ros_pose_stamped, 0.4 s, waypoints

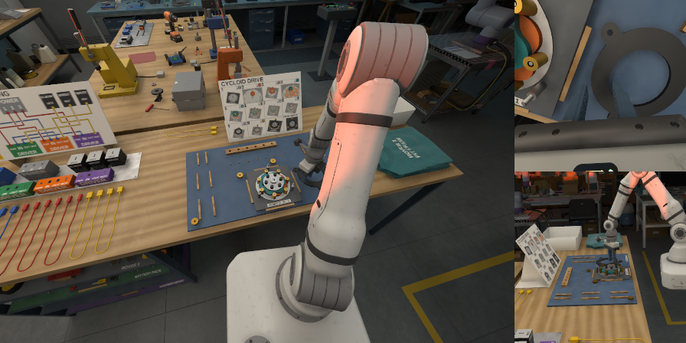R 463 -129 42, 0 0 -100, 61 -79 0, 34. Base. Head -6 52. Camera -2 142 708, 61 -7 -79, -11 -99 0
pose: {position: {x: 0.4630, y: -0.1286, z: 0.0418}, orientation: {x: 0.947, y: 0.322, z: -0.001, w: 0.001}}
gripper: {position: 0.0345}
base: {forward: 0.0000, left: 0.0000, turn_left: 0.000}
head: {pan: -0.112, tilt: 0.906}

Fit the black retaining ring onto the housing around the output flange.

pose: {position: {x: 0.4615, y: -0.1275, z: 0.0226}, orientation: {x: 0.947, y: 0.322, z: -0.001, w: 0.001}}
base: {forward: -0.0002, left: 0.0000, turn_left: 0.000}
head: {pan: -0.125, tilt: 0.903}
